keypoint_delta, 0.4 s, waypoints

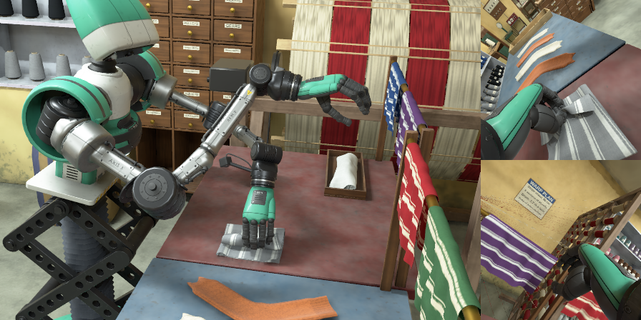R 264 340 1095, 70 70 -13, 69 -71 -14, 32, tips 15 24 124, 21 70 125, 4 70 125, -13 71 122, -27 73 110. L 49 684 1114, 1 100 6, 18 -6 98, 1, tips 16 -43 122, 21 -58 124, 4 -60 125, -13 -55 122, -28 -57 109. Base. Camera 1513, 1 39 92, 100 -3 0

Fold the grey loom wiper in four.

R500500500503497499497503501t500500500i500500500m500500500r500499500l500500500 L499501497499500495500499504t500496499i500505498m500502499r500500500l501500500 B500500500
